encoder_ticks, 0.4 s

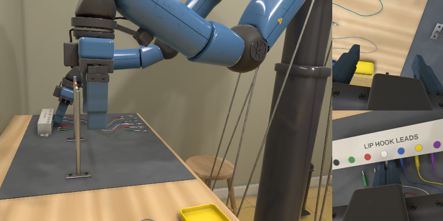R joints 11 28 55 4 -63 -12, 659 -315 29, 35 0 -94, -1 -100 0, 5. L joints 7 29 86 0 -115 -7, 589 276 199, 0 0 -100, 0 -100 0, 94. Torso joints 757. Base. Camera 634 747 319, -34 -91 -23, -94 33 6
2174,2361,2679,2095,1333,1915,5,2124,2380,3027,2048,738,1971,94,757,0,0,2048

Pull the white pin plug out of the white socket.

2176,2339,2714,2095,1320,1914,0,2125,2378,3031,2048,737,1970,94,757,0,0,2048
